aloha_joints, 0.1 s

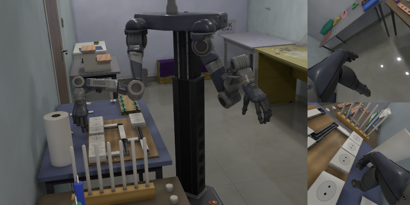R joints -26 39 74 87 0 -98 -88, 494 -255 86, 0 0 -100, 72 69 0, 37, tips 15 21 124, 24 73 126, 6 73 125, -10 40 66, -22 39 59. L joints 105 27 -49 120 16 -99 16, 268 538 215, 0 0 -100, -50 -87 0, 96, tips 15 12 123, 21 -106 124, 4 -106 125, -13 -107 122, -28 -104 102. Torso joints 653. Base. Camera 1607 1015 772, -76 -56 -33, -58 81 -6
[1.839, 0.477, -0.857, 2.087, 0.277, -1.727, 0.273, 1.00, 0.015, 0.012, 0.123, 0.021, -0.106, 0.124, 0.004, -0.106, 0.125, -0.013, -0.107, 0.122, -0.028, -0.104, 0.102, -0.445, 0.683, 1.284, 1.517, 0.000, -1.716, -1.532, 0.39, 0.015, 0.021, 0.124, 0.024, 0.073, 0.126, 0.006, 0.073, 0.125, -0.010, 0.040, 0.066, -0.022, 0.039, 0.059, 0.653, 0.000, 0.000, 0.000]

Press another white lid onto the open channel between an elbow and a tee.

[1.839, 0.478, -0.857, 2.087, 0.278, -1.728, 0.274, 1.00, 0.015, 0.012, 0.123, 0.021, -0.106, 0.124, 0.004, -0.106, 0.125, -0.013, -0.107, 0.122, -0.028, -0.104, 0.102, -0.226, 0.756, 1.213, 1.378, -0.046, -1.724, -1.613, 0.38, 0.015, 0.021, 0.124, 0.024, 0.073, 0.126, 0.006, 0.073, 0.125, -0.010, 0.040, 0.065, -0.021, 0.039, 0.059, 0.652, 0.000, 0.000, 0.000]
